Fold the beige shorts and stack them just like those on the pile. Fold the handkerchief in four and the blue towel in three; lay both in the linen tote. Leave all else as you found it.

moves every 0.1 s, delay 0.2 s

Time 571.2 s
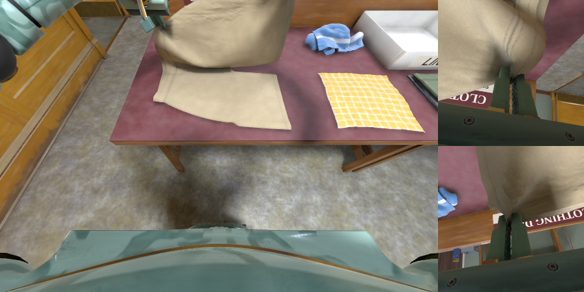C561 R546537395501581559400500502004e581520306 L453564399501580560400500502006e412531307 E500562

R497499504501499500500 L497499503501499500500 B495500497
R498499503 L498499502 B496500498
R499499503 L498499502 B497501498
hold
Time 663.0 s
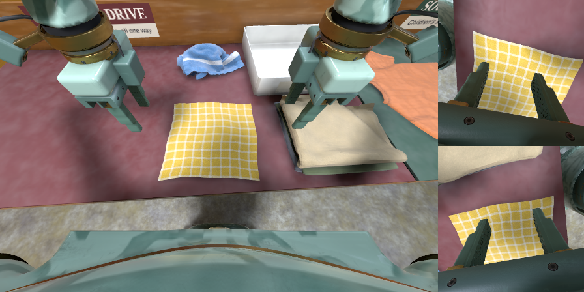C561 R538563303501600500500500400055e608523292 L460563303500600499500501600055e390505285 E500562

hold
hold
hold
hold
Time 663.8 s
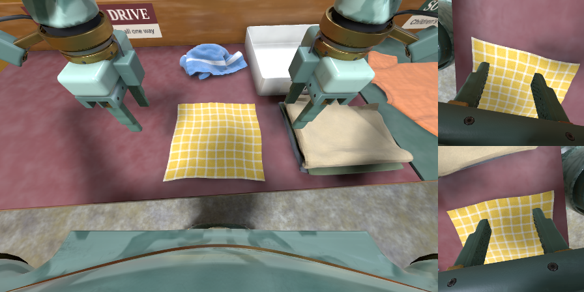C561 R538563303500600500500500400055e608523292 L459563303500600499500501600055e389505285 E500562

B478500500
B480500500
hold
hold
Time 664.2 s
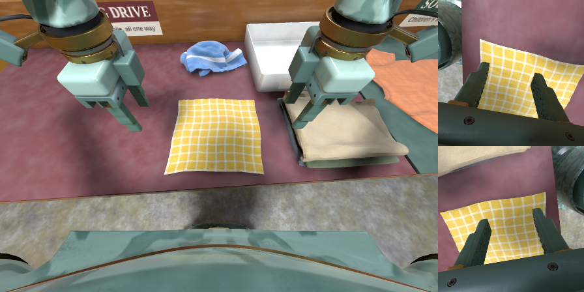C561 R538563303500600500500500400055e608523293 L459563304500600499500501600055e389505286 E500562

hold
hold
hold
hold
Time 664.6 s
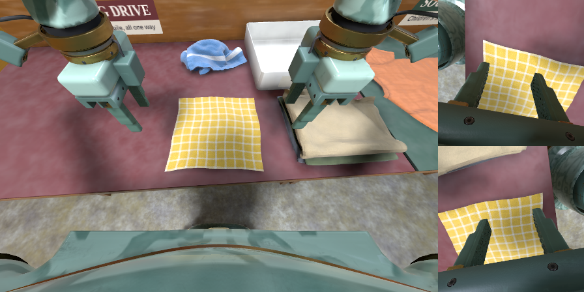C561 R538563303500600500500500400055e608523292 L459563303500600499500501600055e389505285 E500562

hold
R498506498500500500486 L501506498500500500485
R496512495 L503512496
R494518493 L504517494
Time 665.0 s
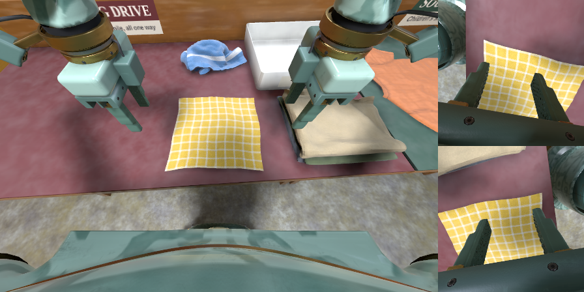C561 R537564303500600500500500400040e608523293 L460564303500600499500501600042e389505285 E500562

R492520492 L505520492
R490522490501501500500 L507522490501501500500
R488523489 L508524489
R488525488 L508526489
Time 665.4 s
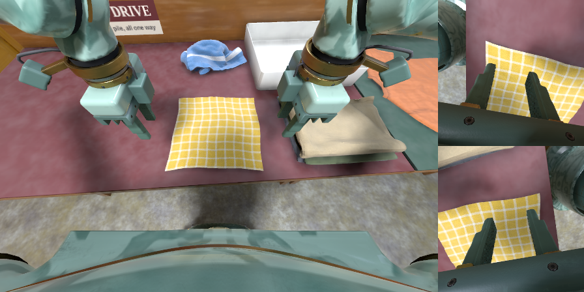C561 R534574299501600501500501400041e605528295 L462574300499600500501500600040e391509289 E500562

R487527487 L508527489
R488528488e489523508 L508528489
R489528489e489525507 L507528489
R490527490500501501500 L506527490501501499500
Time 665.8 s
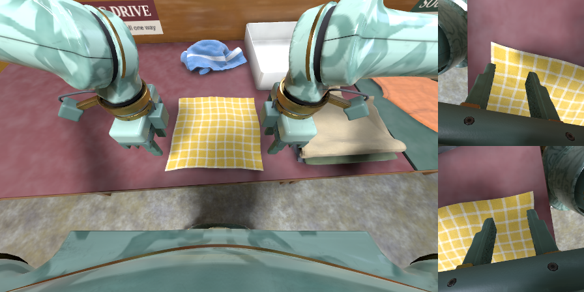C561 R529584295501600501499501400041e600536299 L465585296499600500501500600040e395514294 E500562

R491527491 L506526492
R493525493 L505524494
R495523494 L503523495
R497520496 L502520497
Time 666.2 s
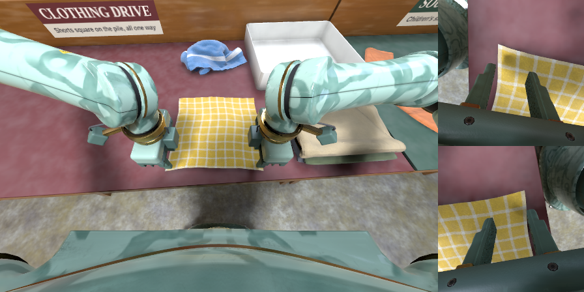C561 R525596291500600501499501400041e597545301 L468596292500600501502499600040e398521299 E500562

R498517498501501500500 L501516498
R499510499 L500508499
R500502500500500500500 L500502499
hold
